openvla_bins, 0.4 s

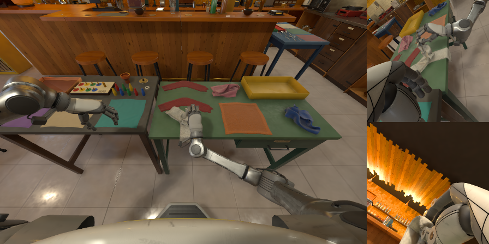R 40 -69 699, -6 -57 82, -2 -82 -57, 0, tips 19 49 131, 24 63 135, 6 61 134, -11 59 131. L -342 14 530, 0 64 77, -87 38 -32, 69, tips 12 -8 134, 25 -94 135, 7 -93 135, -11 -94 131. Base. Head 0 50. Camera 1416, 0 -64 -77

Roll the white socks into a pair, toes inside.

120 162 126 128 133 133 0 128 128 128 128 128 128 128 128 128 128 128 128 128 128 128 128 128 128 170 128 128 128 128 128 128 128 128 128 128 128 128 128 128 128 128 128
